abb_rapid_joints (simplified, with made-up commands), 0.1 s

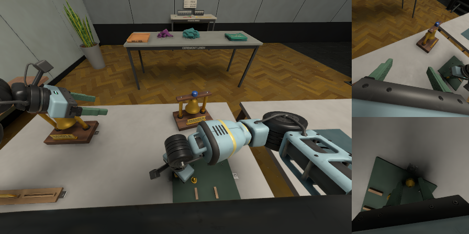R joints 92 17 -97 118 -112 88 -28, 320 -17 845, 0 0 -100, 76 65 0, 41. L joints 56 62 -16 125 -97 70 -1, 487 261 1087, 53 -55 -64, -72 -70 1, 90. Torso joints 451. Base. Camera 166 -4 1364, 67 -3 -74, -4 -100 0
T_ROB_R: MoveAbsJ [92.2,17.2,-97.1,117.8,-112.1,87.7,-28.2], v10, fine, tool0;
T_ROB_R: g_MoveTo 40.7;
T_ROB_L: MoveAbsJ [55.8,62.1,-15.9,124.5,-96.8,70.2,-1.0], v10, fine, tool0;
T_ROB_L: g_MoveTo 90.4;
Set_torso [450.6];
Set_base [0.0,0.0,0.0];

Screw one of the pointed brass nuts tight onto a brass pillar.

T_ROB_R: MoveAbsJ [92.0,17.3,-97.3,117.7,-112.5,87.5,-28.2], v30, fine, tool0;
Set_base [-0.1,0.0,0.0];
